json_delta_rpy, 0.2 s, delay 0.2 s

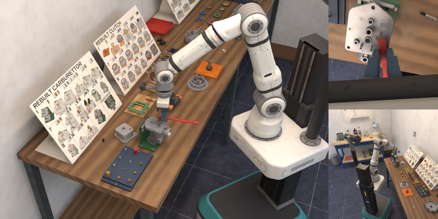R 470 -163 987, 0 0 -100, -57 -82 0, 11. Base. Camera 1066 941 2119, -36 -66 -66, -88 47 0

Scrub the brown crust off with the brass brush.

{"arm": {"grip": 0.00}}
